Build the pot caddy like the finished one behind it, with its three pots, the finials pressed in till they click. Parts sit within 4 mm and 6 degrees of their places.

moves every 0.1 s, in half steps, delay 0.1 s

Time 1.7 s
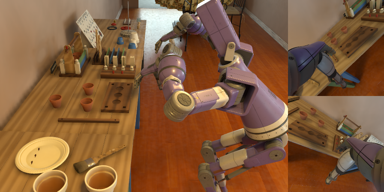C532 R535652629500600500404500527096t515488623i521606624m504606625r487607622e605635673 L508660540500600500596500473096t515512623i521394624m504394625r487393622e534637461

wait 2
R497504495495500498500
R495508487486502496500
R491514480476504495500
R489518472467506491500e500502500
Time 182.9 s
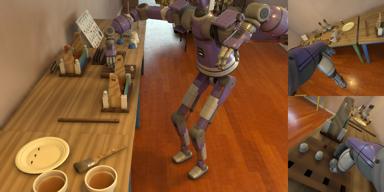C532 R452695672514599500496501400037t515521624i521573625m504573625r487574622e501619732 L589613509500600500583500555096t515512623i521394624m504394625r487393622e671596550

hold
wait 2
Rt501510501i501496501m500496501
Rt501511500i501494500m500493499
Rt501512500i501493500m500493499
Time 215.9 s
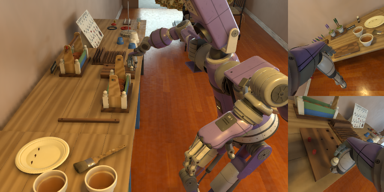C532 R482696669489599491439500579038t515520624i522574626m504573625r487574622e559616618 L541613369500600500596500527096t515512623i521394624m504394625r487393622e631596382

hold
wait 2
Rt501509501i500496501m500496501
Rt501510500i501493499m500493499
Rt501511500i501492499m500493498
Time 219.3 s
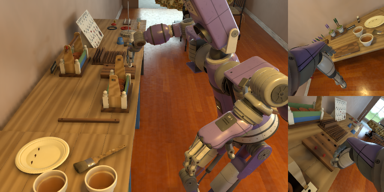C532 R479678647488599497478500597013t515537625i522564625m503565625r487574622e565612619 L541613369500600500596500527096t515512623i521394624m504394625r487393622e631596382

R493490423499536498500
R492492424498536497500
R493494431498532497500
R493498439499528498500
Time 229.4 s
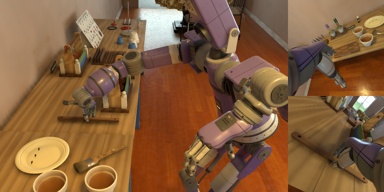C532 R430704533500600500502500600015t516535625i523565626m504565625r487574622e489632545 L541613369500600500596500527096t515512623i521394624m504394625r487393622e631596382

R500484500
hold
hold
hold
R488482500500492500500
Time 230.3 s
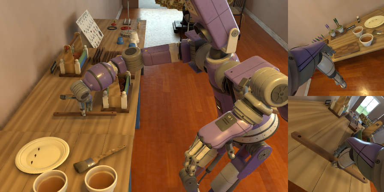C532 R425694533501600500492500600015t516535625i523565626m504565625r487574622e488627547 L541613369500600500596500527096t515512623i521394624m504394625r487393622e631596382

R431408516499460498500e491448492
R433406529500458500500e495446507
R441408542500458500500e498450522
R457410561502460499500
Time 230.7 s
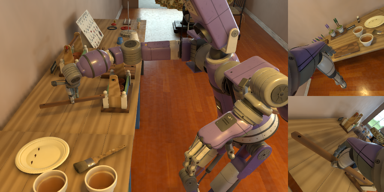C532 R411676536502600500464501593015t516535625i523565626m504565625r487574622e487617545 L541613369500600500596500527096t515512623i521394624m504394625r487393622e631596382

R472418573502460499500
R492430587500460500500
R509438596500460500500
R524446604500458500500
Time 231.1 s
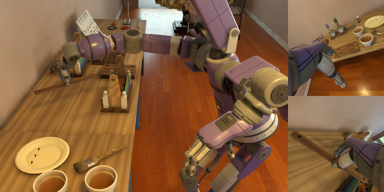C532 R405659550503600502439500579015t516535625i523565626m504565625r487574622e489608559 L541613369500600500596500527096t515512623i521394624m504394625r487393622e631596382

R534454605501458497500
R544464606501458497500e567484614
R550470600501460497500
R558476598502460499500
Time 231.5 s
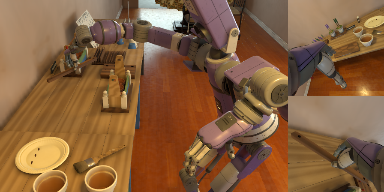C532 R411649572503600503418501558015t516535625i523565626m504565625r487574622e501604584 L541613369500600500596500527096t515512623i521394624m504394625r487393622e631596382

R564478597502460499500
R574482594502458499500
R583486586501458497500
R593494571501460497500
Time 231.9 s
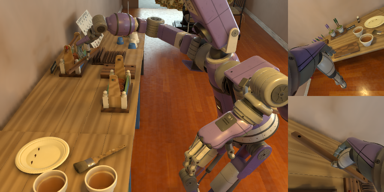C532 R424644592502600506405500532015t516535625i523565626m504565625r487574622e518606603 L541613369500600500596500527096t515512623i521394624m504394625r487393622e631596382

R600502554502460499500
R608516536502460499500
R607528518501460497500e605532535
R584544503499466498500e585528521
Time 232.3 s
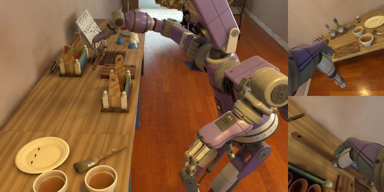C532 R445645603501600507400500504015t516535625i523565626m504565625r487574622e540611615 L541613369500600500596500527096t515512623i521394624m504394625r487393622e631596382

R556556493499474498500e559524510 Le499504498
R527554494499486498500
R508544498
R502528499
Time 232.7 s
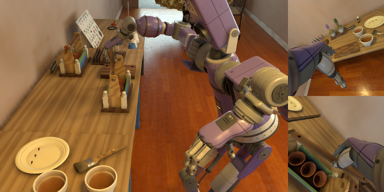C532 R457654603499600508401500485015t516535625i523565626m504565625r487574622e554616618 L541613369500600500596500527096t515512623i521394624m504394625r487393622e631597382

hold
hold
hold
R505500497502504499500
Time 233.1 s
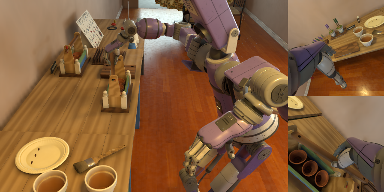C532 R458658603500600507401501485015t516535625i523565626m504565625r487574622e554616618 L541613369500600500596500527096t515512623i521394624m504394625r487393622e631597382

R510500494502508499500
R513502490
R509502488500504500500
R503500489
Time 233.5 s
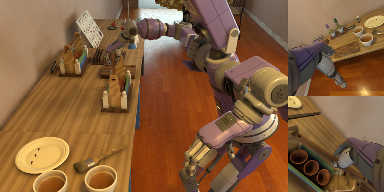C532 R460658602501600508401502488015t516535625i523565626m504565625r487574622e555616618 L541613369500600500596500527096t515512623i521394624m504394625r487393622e631597382

R501498493
R500496496
R501496497
R502498495
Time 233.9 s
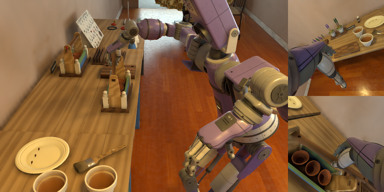C532 R460658601501600508401502489015t516535625i523565626m504565625r487574622e556616618 L541613369500600500596500527096t515512623i521394624m504394625r487393622e631597382

R501500493
R501500490
R500502488
hold
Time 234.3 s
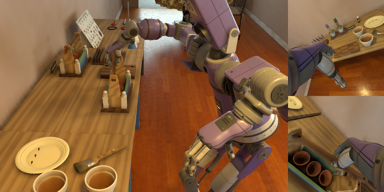C532 R460658599501600508401502489015t516535625i523565626m504565625r487574622e556616618 L541613369500600500596500527096t515512623i521394624m504394625r487393622e631597382

hold
hold
R501500486
R503502473
R503502464501500502500
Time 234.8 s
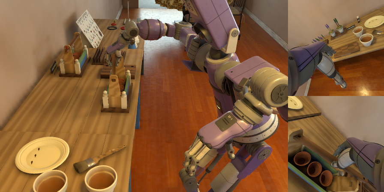C532 R460658598501600508401502489015t516535625i523565626m504565625r487574622e555616618 L541613369500600500596500527096t515512623i521394624m504394625r487393622e631597382

R504502466
R504502463
R504502466
R503502464
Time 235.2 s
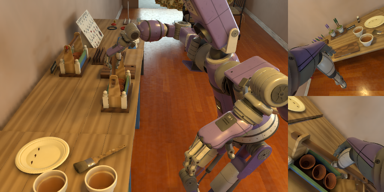C532 R461659590500600508401501489015t516535625i523565626m504565625r487574622e554615618 L541613369500600500596500527096t515512623i521394624m504394625r487393622e631597382

R504504466
R504504470497502499500
R506504478496506500500
R510504490493512499500
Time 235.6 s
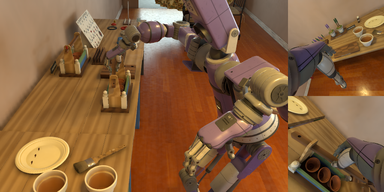C532 R462659583500600508401501490015t516535625i523565626m504565625r487574622e552615617 L541613369500600500596500527096t515512623i521394624m504394625r487393622e631597382

R513506499491516500500e514508501
R512506505491516500500e513510502 Le501496502
R508506502493512499500e510508501
hold
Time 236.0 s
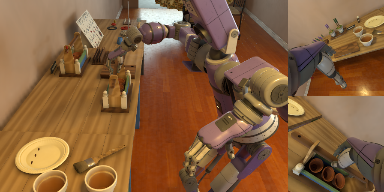C532 R464661582501600503400501499015t516535625i523565626m504565625r487574622e554616618 L541613369500600500596500527096t515512623i521394624m504394625r487393622e631597382

hold
hold
R501498506
R500496509502500499500
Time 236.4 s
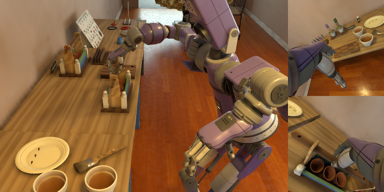C532 R464661582501600501400501502015t516535625i523565626m504565625r487574622e554616618 L541613369500600500596500527096t515512623i521394624m504394625r487393622e631596382

R501498511
R499500507
R501500506
R500500504498500501500
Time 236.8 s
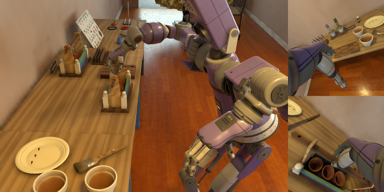C532 R464661584501600501400501502015t516535625i523565626m504565625r487574622e555616618 L541613369500600500596500527096t515512623i521394624m504394625r487393622e631596382

R500502504
R500502504498500501500
R500500504
R499498507
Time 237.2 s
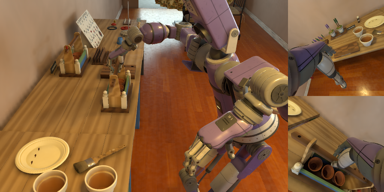C532 R464661585501600500400501502015t516535625i523565626m504565625r487574622e556616618 L541613369500600500596500527096t515512623i521394624m504394625r487393622e631596382

R500498509
R500498509502500499500
R501500506
hold
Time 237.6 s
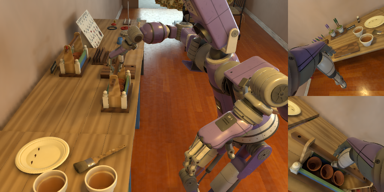C532 R465661586501600501400501502015t516535625i523565626m504565625r487574622e557616618 L541613369500600500596500527096t515512623i521394624m504394625r487393622e631596382

hold
hold
hold
hold
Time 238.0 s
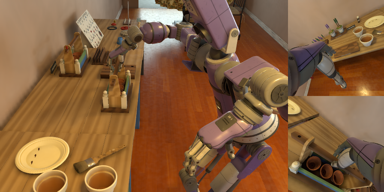C532 R465661587501600501400501502015t516535625i523565626m504565625r487574622e557616618 L541613369500600500596500527096t515512623i521394624m504394625r487393622e631596382

R500500512
R500500525
R501500530500502500500
R501500527
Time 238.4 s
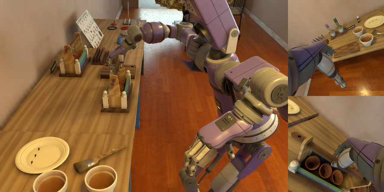C532 R465661589501600501400501502015t516535625i523565626m504565625r487574622e558617618 L541613369500600500596500527096t515512623i521394624m504394625r487393622e631596382

hold
hold
hold
R500500500
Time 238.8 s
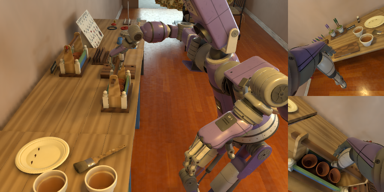C532 R465661592501600501400501503015t516535625i523565626m504565625r487574622e559617618 L541613369500600500596500527096t515512623i521394624m504394625r487393622e631596382

Rt498497499i500505500m500505500
Rt498492499i500504499m500504499
Rt499493499i499504499m501504499
Rt499490500i500505500m500505500
Rt498492500i499507501m500507501
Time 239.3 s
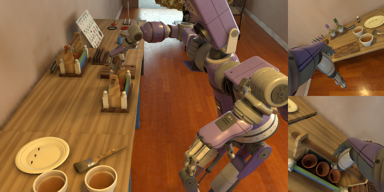C532 R465661593501600501400501503024t515530624i522569625m504569624r487574622e559617618 L541613369500600500596500527096t515512623i521394624m504394625r487393622e631596382

Rt498495500i500505501
Rt498499500i499502500m500503501
hold
hold
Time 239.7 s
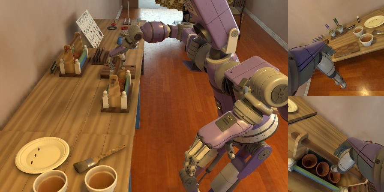C532 R465661593501600501400501503036t512523624i521575625m504576625r487574622e559617618 L541613369500600500596500527096t515512623i521394624m504394625r487393622e631596382

hold
R500484500
R500470500
R498462497
R498462492
R497462490
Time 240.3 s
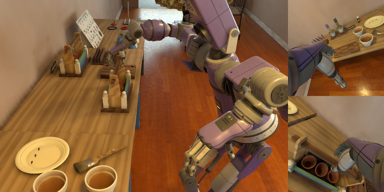C532 R465656592501600501400501503036t512524624i521575625m504576625r487574622e558616618 L541613369500600500596500527096t515512623i521394624m504394625r487393622e631596382

R498464492e491504496
R501478502
R504494511
hold
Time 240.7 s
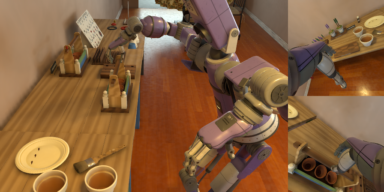C532 R464649591501600501400501503036t512524624i521575625m504576625r487574622e556617618 L541613369500600500596500527096t515512623i521394624m504394625r487393622e631596382

R501502506
hold
hold
Ri500501500
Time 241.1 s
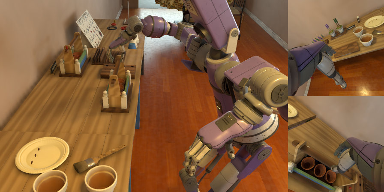C532 R465649593501600501400501503036t512524624i521575625m504576625r487574622e557617618 L541613369500600500596500527096t515512623i521394624m504394625r487393622e631596382

Rt500497500i499505501m500495498r500499500
Rt501486502i498515502m500482488r501486493
Rt502473501i496524500m501470468r502470475
Rt503469498i495523498m502475458r502468455
Rt502477496i496516496m502487463r502482457
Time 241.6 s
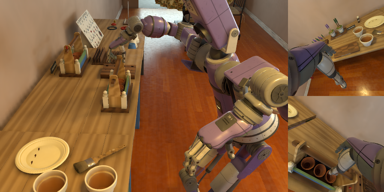C532 R465650593501600501400501503052t513505626i518594627m505550604r488551606e557617618 L541613369500600500596500527096t515512623i521394624m504394625r487393622e631596382

Rt501488497m501497484r501496470
Rm500498493r500500489
Rm500500496r500500494
Rm500500496
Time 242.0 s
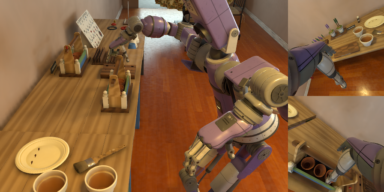C532 R465650593501600501400501503069t515488623i515601625m506543577r490540569e557617618 L541613369500600500596500527096t515512623i521394624m504394625r487393622e631596382

hold
hold
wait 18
R499492514t500509501i500497500
R499484535t500514501i500492500
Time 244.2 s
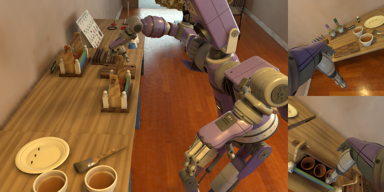C532 R465649593501600501400501503069t515488623i515601625m506543574r490540566e557617618 L541613369500600500596500527096t515512623i521394624m504394625r487393622e631596382

R499480563498504501500t500516501i500490500
R499486583497510502500t500513500
R500494601496520500500t500513500i500492499e513508499
R499500608494530501500t500514500i500489500e504508500
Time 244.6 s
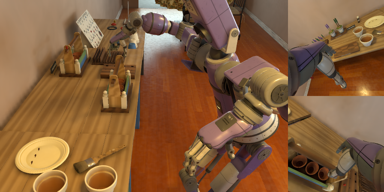C532 R464646606500600499400500507046t515506624i515590626m506543574r490540566e559617618 L541613369500600500596500527096t515512623i521394624m504394625r487393622e631596382

R496510610492536502500t500513500i500488500
R495520609492536502500t500510500i500488500
R493532605492536502500t500509500i500488500
R490546600493536504500t500499500i500498500
